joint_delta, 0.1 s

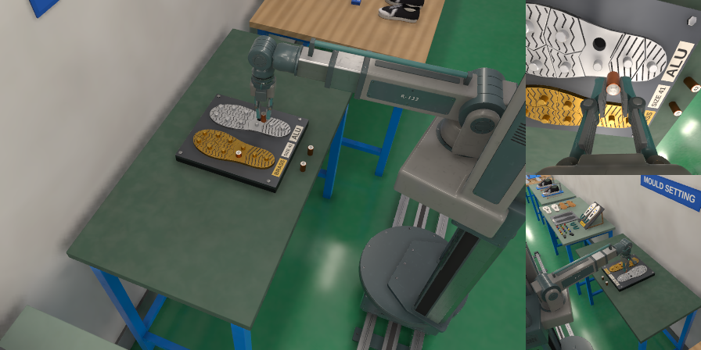R joints -19 93 64 64 0 -94 84, 602 196 954, -1 0 -100, -90 -44 1, 17. Torso joints 659. Base. Camera -13 1063 2009, 36 -50 -79, -82 -58 -1

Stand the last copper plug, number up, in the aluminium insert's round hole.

R529489510511496513480483 B500500500
